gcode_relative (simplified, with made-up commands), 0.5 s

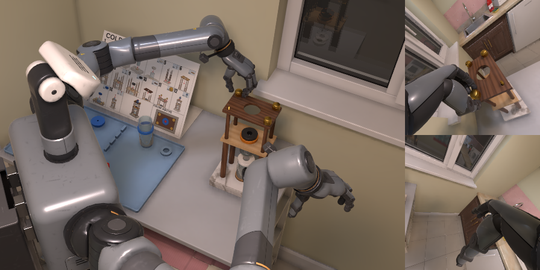R 542 -224 1337, 0 0 -100, 100 0 0, 96, tips 17 -13 122, 29 106 123, 6 107 125, -18 107 121. L 652 355 1161, -1 2 -100, -75 66 2, 26, tips 18 -25 123, 25 -69 126, 6 -66 124, -14 -43 56. Base. Camera -14 -780 2315, 30 62 -72, 91 -40 3

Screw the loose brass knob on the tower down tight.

T2 G91 G1 X0.5 Y-0.7 Z0.4 A-0.5 B-0.1 C52.2 S27.4
T2 M100 (thumb) -1.0 0.2 0.0
T2 M100 (index) 0.4 0.2 -0.8
T2 M100 (middle) 0.0 -1.0 0.0
T2 M100 (ring) -0.2 2.3 8.3
